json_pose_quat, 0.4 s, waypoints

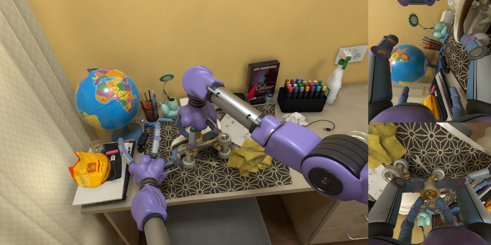R 805 -222 160, 14 0 -99, 79 60 11, 49, tips 0 -32 178, 34 1 178, 0 36 178, -35 1 178. L 902 -56 138, 88 -47 -11, -46 -75 -48, 195, tips 0 109 179, 110 0 179, 0 -110 179, -110 0 179. Camera 318 123 759, 64 -39 -66, -59 -80 -10
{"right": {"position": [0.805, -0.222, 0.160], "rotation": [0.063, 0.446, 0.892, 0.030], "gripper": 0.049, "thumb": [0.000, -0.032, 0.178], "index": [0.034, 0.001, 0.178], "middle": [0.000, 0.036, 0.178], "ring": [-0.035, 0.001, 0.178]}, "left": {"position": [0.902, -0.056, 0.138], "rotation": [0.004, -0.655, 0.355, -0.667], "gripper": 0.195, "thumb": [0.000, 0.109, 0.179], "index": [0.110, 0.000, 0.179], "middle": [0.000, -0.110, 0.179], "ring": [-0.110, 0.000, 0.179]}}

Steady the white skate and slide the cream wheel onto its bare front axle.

{"right": {"position": [0.821, -0.188, 0.149], "rotation": [0.068, 0.446, 0.892, 0.032], "gripper": 0.034, "thumb": [0.001, -0.010, 0.166], "index": [0.011, 0.001, 0.167], "middle": [0.000, 0.007, 0.163], "ring": [-0.011, 0.001, 0.168]}, "left": {"position": [0.901, -0.056, 0.135], "rotation": [0.012, -0.653, 0.360, -0.666], "thumb": [0.000, 0.111, 0.178]}}
